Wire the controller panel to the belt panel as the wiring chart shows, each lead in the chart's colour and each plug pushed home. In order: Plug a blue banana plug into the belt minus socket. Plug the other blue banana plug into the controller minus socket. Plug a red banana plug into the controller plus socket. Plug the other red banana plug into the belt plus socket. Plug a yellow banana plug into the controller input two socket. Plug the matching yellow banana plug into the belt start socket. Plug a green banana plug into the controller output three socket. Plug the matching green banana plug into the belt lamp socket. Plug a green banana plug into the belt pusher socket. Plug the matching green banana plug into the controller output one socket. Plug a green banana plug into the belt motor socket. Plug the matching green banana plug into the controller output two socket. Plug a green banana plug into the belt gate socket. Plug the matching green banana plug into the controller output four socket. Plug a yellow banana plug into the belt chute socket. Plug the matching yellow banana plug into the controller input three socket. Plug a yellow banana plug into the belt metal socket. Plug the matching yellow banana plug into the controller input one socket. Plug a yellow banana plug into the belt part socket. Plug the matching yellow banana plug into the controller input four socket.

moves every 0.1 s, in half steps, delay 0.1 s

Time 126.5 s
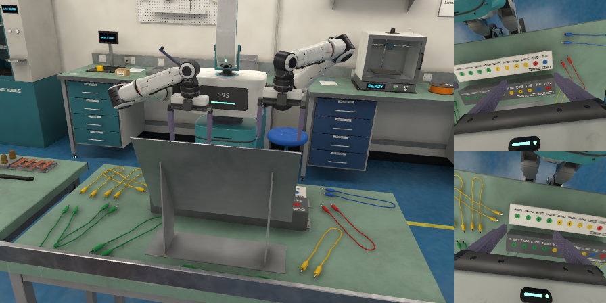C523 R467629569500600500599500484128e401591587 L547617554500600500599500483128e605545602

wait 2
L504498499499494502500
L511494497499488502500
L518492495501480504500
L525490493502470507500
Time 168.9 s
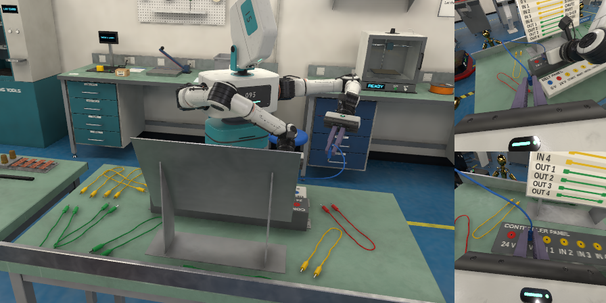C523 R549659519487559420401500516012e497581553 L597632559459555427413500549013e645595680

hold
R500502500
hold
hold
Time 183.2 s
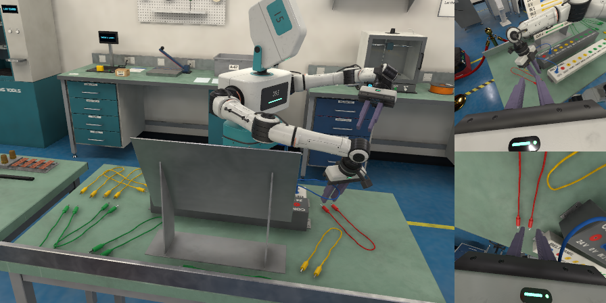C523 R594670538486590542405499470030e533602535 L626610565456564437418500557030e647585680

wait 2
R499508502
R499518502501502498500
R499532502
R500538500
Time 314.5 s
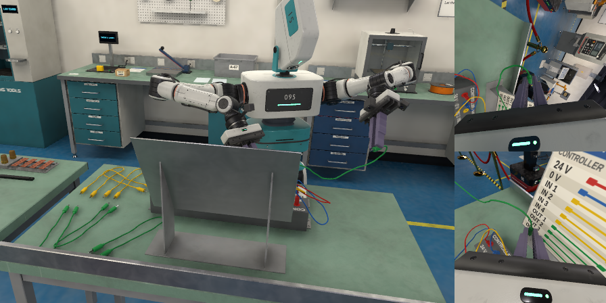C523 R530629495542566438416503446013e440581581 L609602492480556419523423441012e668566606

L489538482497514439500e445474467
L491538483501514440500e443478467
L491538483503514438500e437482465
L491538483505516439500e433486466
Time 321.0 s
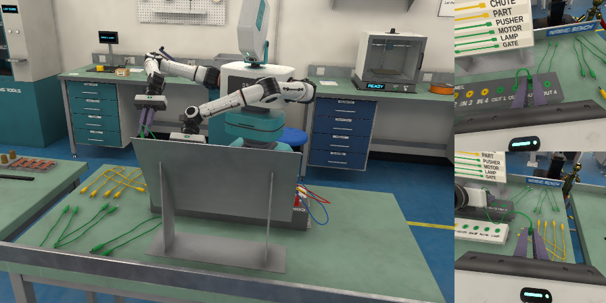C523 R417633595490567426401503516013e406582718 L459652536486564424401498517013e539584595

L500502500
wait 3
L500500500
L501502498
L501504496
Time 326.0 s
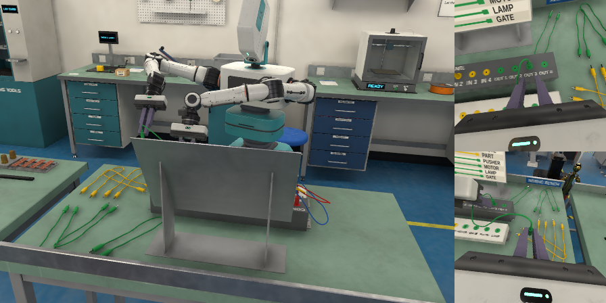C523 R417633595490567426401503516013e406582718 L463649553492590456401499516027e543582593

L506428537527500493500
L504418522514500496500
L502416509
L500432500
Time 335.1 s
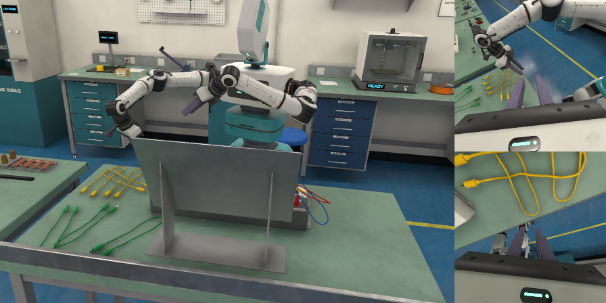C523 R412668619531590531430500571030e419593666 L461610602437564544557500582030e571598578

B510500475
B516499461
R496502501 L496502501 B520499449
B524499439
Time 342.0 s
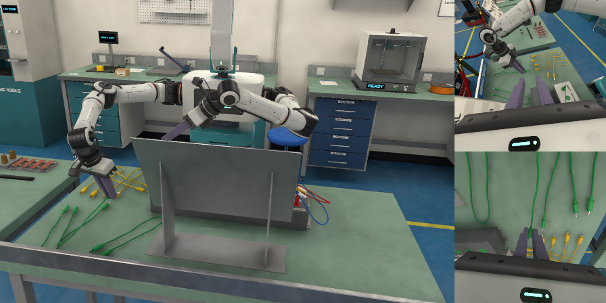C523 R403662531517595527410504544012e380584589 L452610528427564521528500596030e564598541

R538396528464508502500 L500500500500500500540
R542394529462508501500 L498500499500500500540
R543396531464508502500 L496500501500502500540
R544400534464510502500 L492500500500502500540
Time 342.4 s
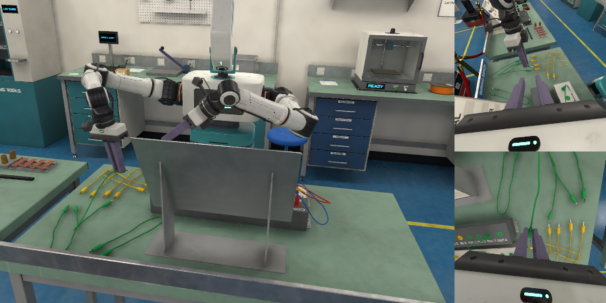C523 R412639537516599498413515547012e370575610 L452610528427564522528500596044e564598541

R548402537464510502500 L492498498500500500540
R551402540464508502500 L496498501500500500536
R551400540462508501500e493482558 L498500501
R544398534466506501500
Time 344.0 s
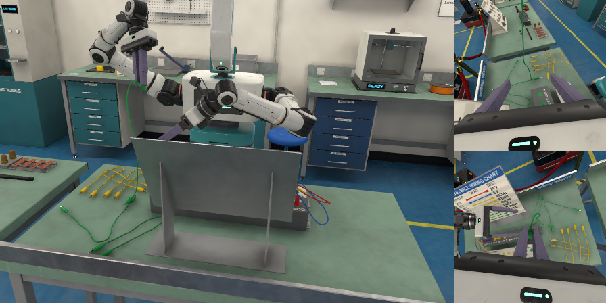C523 R429572551511587452417535544012e376555625 L450610528427564522529500596109e562598541

R500460500
R500448500
R500436500e530466496
R500430500
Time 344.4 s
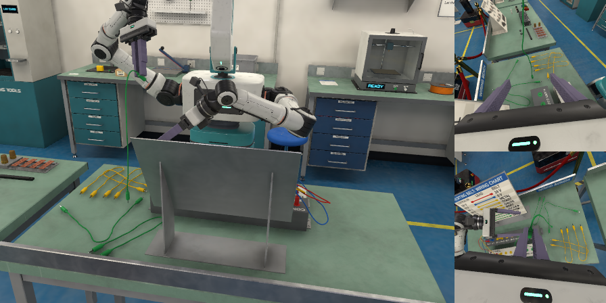C523 R429563551511587452417535544012e379551624 L450610528427564522529500596109e562598541

R500430500
R500444500
R500464500
R501480498
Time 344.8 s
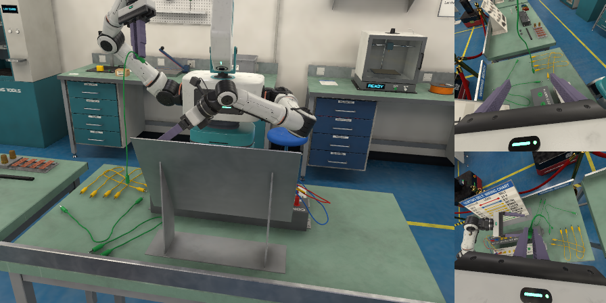C523 R429549551511587452417535544012e386544622 L450610528427564522529500596109e562598541

hold
R500498500
hold
hold
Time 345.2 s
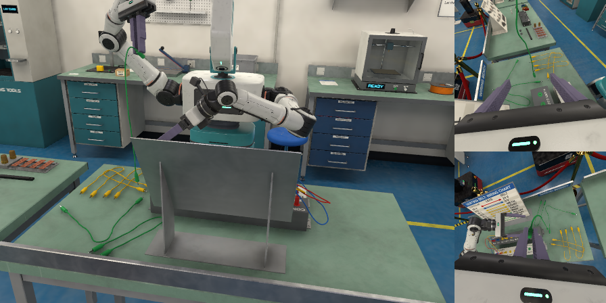C523 R429546551511587452417535544012e388543622 L450610528427564522529500596109e562598541

hold
hold
hold
hold
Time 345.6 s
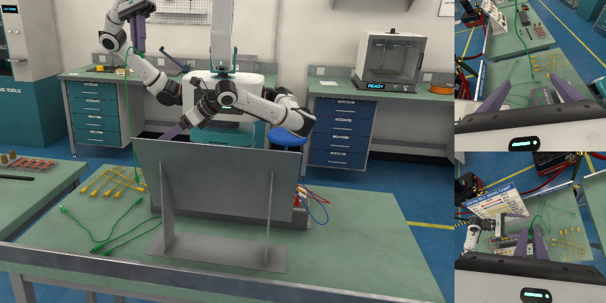C523 R429546551511587452417535544012e388543622 L450610528427564522529500596109e562598541

hold
hold
hold
hold
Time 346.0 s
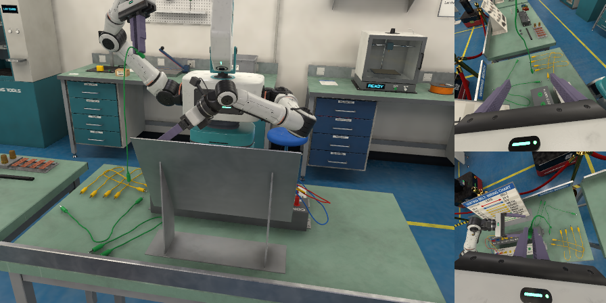C523 R429546551511587452417535544012e388543622 L450610528427564522529500596109e562598541

hold
hold
hold
hold
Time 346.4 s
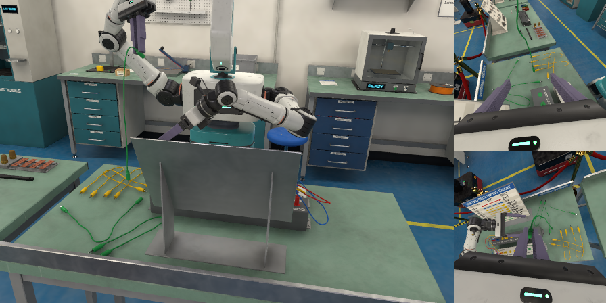C523 R429546551511587452417535544012e388543622 L450610528427564522529500596109e562598541

hold
hold
hold
hold
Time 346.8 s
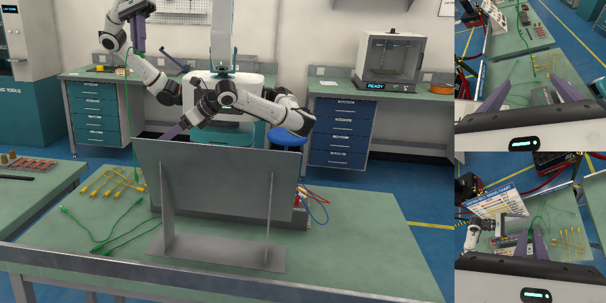C523 R429546551511587452417535544012e388543622 L450610528427564522529500596109e562598541

hold
hold
hold
hold
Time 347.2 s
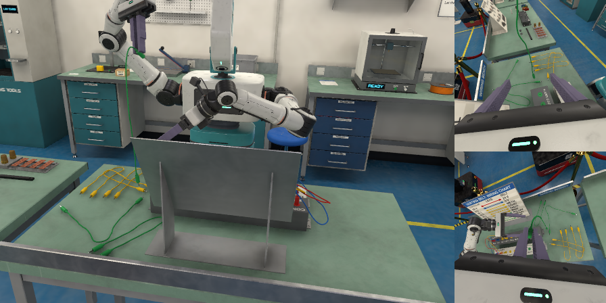C523 R429546551511587452417535544012e388543622 L450610528427564522529500596109e562598541

hold
hold
hold
hold
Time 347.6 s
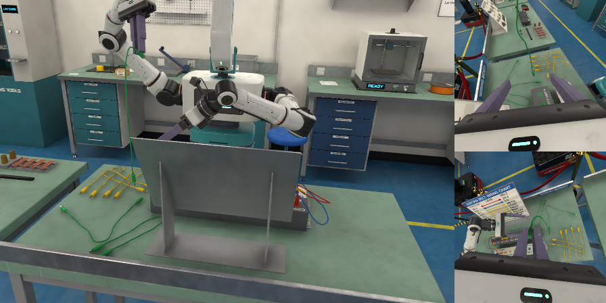C523 R429546551511587452417535544012e388543622 L450610528427564522529500596109e562598541

hold
hold
L483494501500508500500
L464486502500516500500
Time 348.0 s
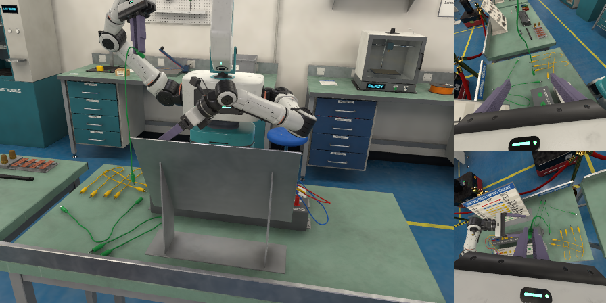C523 R429546551511587452417535544012e388543622 L450610528427564522529500596109e562598541

L441480503500522500500
R498500499 L423474507498528499500
L413478520498524499500
L410486536500516500500
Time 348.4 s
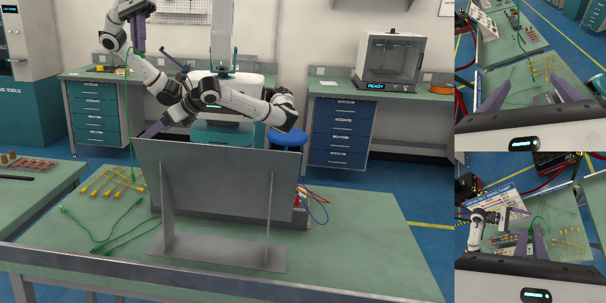C523 R429546551511587452417535544012e388543622 L436605529432564536547500588109e536591544

L410492544499508502500
L413496547
L440498534
L475498514498498499500e486484511
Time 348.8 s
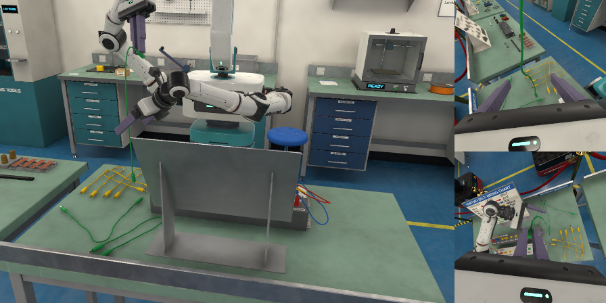C523 R429546551511587452417535544012e388543622 L417604539435564540552499585109e520587551

Le504482501
L490500505500498500460
L467502528500500500460
L461506541500500500460e485494510
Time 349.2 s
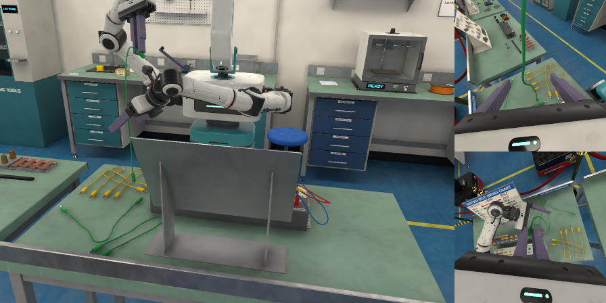C523 R429546551511587452417535544012e388543622 L415604540435565539551500586109e520584552

L480508538500500500460e514498496
L506508531499500502460
L518510530501500502461
L518514530
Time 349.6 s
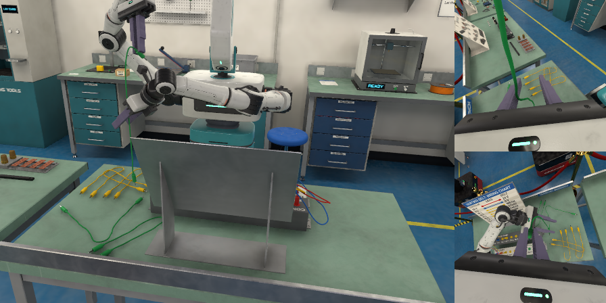C523 R429546551511587452417535544012e387543622 L411605548434565539552500586038e520584551

L517518528
L515524521
L511536512501500498500
L507546504
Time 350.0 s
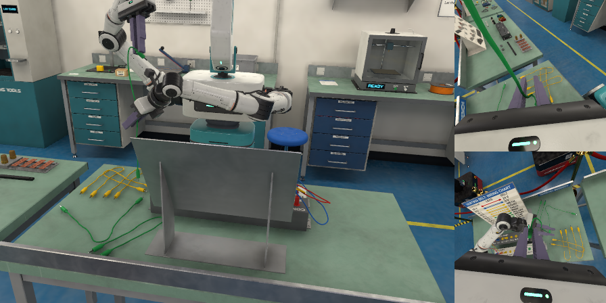C523 R429546551511587452417535544012e388543622 L414609554434564539551500586020e528587547

L504554501
L504556499
L505556497
L504554499
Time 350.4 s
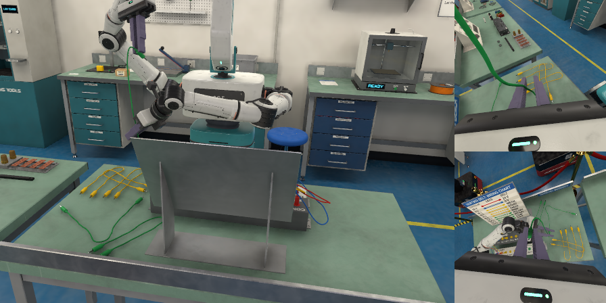C523 R429546551511587452417535544012e388543622 L415621555434564539551500586020e531593545

L502554499
L504556499
L505556497
L504552495500500500519
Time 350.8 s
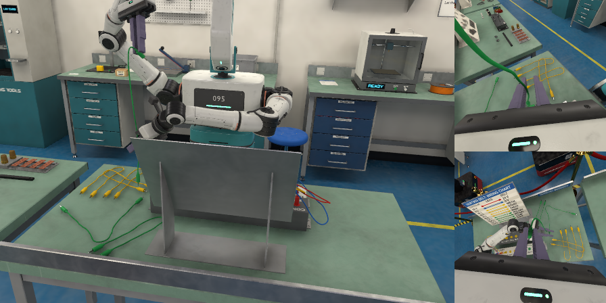C523 R429546551511587452417535544012e388543622 L416633555435564540551500586020e533600544

L500546494
L496536486
L492522479
L489512474
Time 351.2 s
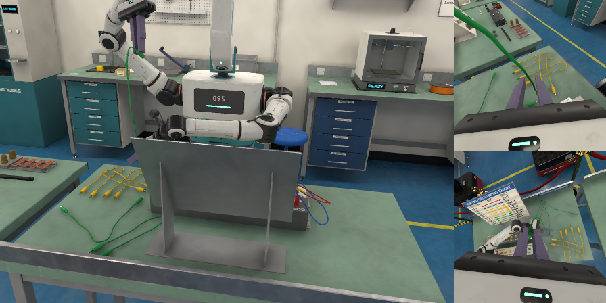C523 R429546551511587452417535544012e388543622 L416643552435564540551500586039e532607545

L488506471
L489506474
L490504476
L491502481
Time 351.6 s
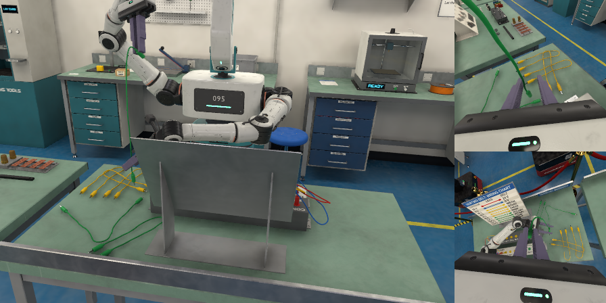C523 R429546551511587452417535544012e388543622 L414645547435564540552499586039e528607546

L493502481
L494502486
L497500489
L498500493
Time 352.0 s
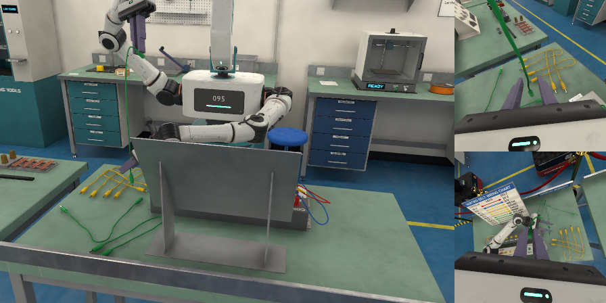C523 R429546551511587452417535544012e388543622 L412646543435564540552499586039e524607548

hold
L498500499
hold
hold
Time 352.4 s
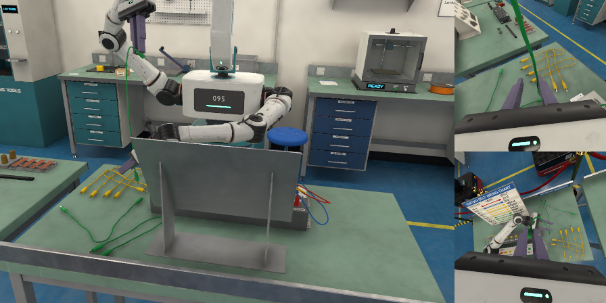C523 R429546551511587452417535544012e388543622 L412645542435564540551499586039e524607548

hold
hold
hold
hold
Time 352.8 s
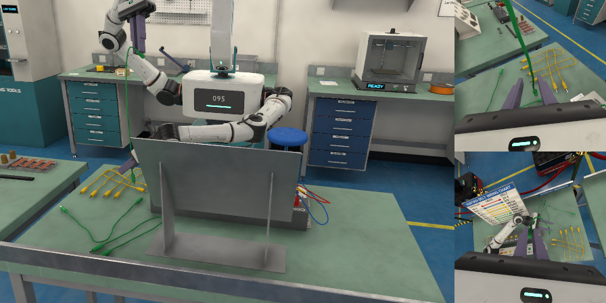C523 R429546551511587452417535544012e388543622 L412645542435564540551499586039e524607548

hold
hold
hold
hold
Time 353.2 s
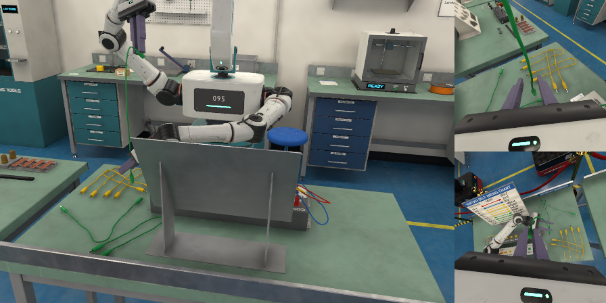C523 R429546551511587452417535544012e388543622 L412645542435564540551499586039e524607548

hold
hold
hold
hold
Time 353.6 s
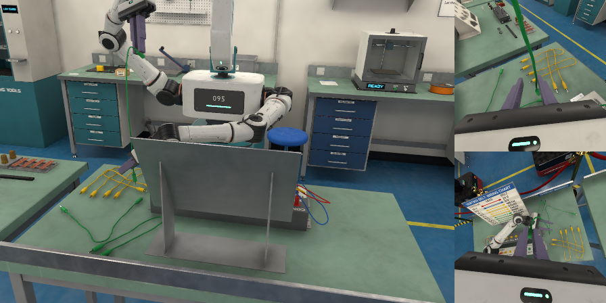C523 R429546551511587452417535544012e388543622 L412645542435564540551499586039e524607548

hold
hold
hold
hold
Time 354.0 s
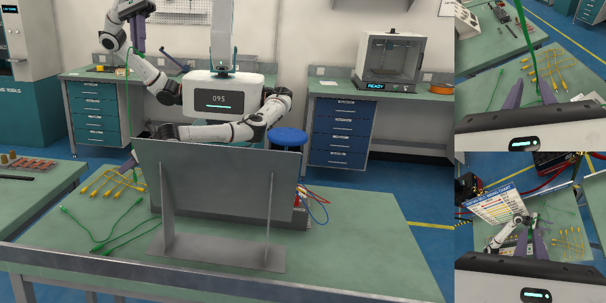C523 R429546551511587452417535544012e388543622 L412645542435564540551499586039e524607548

hold
hold
hold
hold
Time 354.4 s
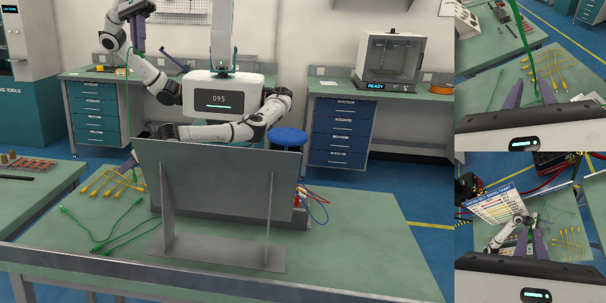C523 R429546551511587452417535544012e388543622 L412645542435564540551499586039e524607548

hold
hold
hold
hold
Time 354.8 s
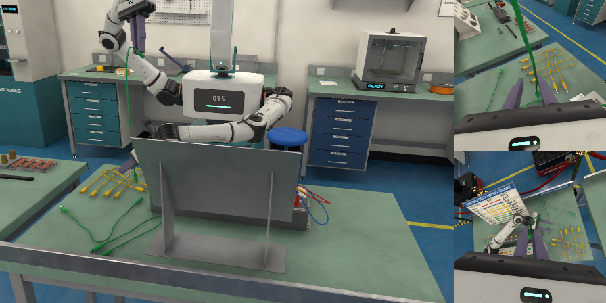C523 R429546551511587452417535544012e388543622 L412645542435564540551499586039e524607548

hold
hold
hold
hold
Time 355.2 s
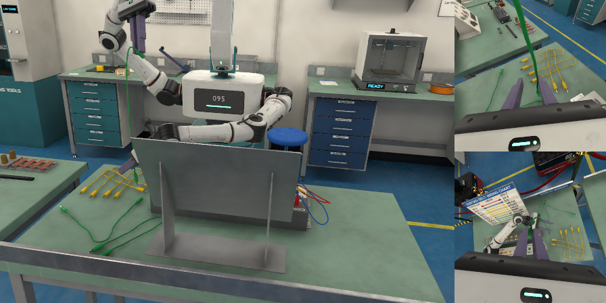C523 R429546551511587452417535544012e388543622 L412645542435564540551499586039e524607548

hold
hold
hold
hold
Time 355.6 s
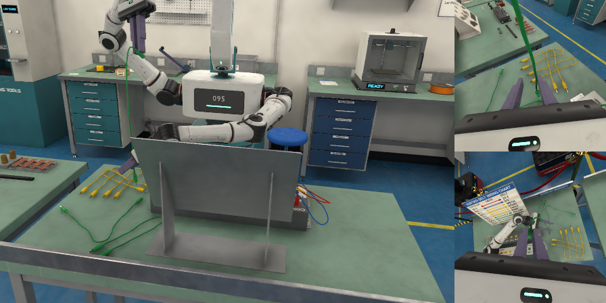C523 R429546551511587452417535544012e388543622 L412645542435564540551499586039e524607548

L506508500500500500487
L513516498
L520524495
L524530497
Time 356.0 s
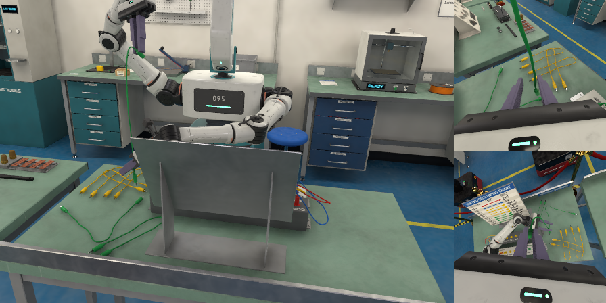C523 R429546551511587452417535544012e388543622 L413647542435564540551500586039e525608547

L522528496
L516520496
L508512500
hold
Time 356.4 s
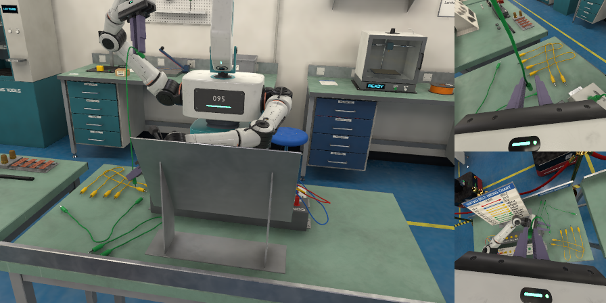C523 R429546551511587452417535544012e388543622 L418653541434564540551500586026e530611546

hold
L500498500500500500474
hold
hold
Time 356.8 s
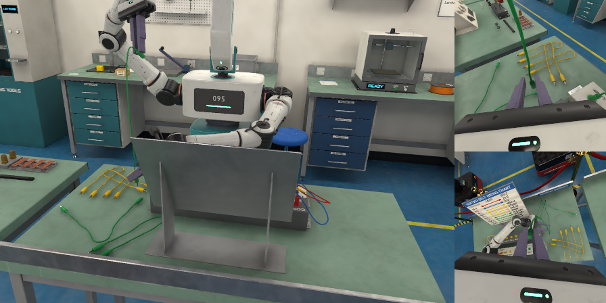C523 R429546551511587452417535544012e388543622 L418653541435564540551500586026e530612546

L500500500
hold
hold
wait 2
R489504509 L514490489
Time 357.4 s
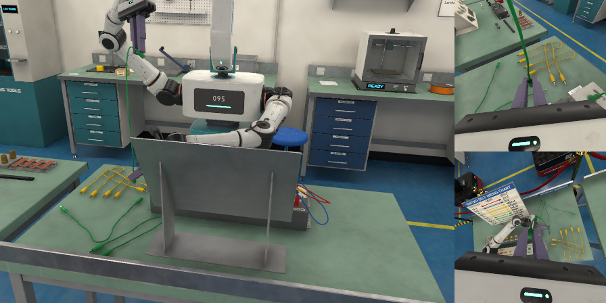C523 R429546551511587452417535544012e388543622 L418653541434564540551500586012e530612546

R473508521 L530476477
R452512536 L551456461
R433518549 L570444447
R427526556 L578436441
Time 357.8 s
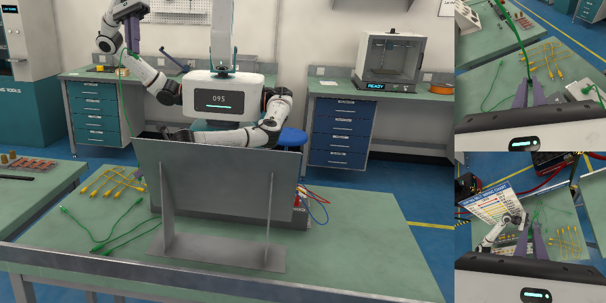C523 R419549558511587451417535544012e380548627 L429644533434564539551500586012e539608543

R429536556e455550547 L573436444
R440556549 L558440452
R453576540 L543448460
R463594533e451590525 L533454466
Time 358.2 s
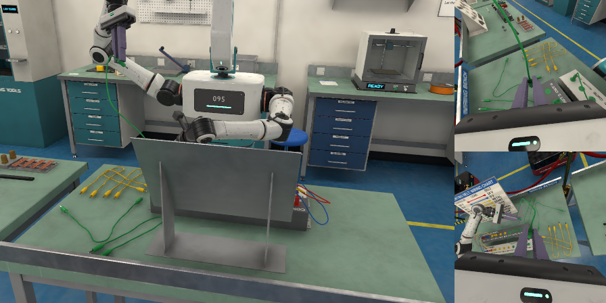C523 R406561569511587451417535544012e369562637 L442631522434564539551500586012e544601541

R470606531 L528456469
R473610529 L528458469498498499500
R478606527 L529462471499494498500
R491596510498496501500 L535474475501482490500
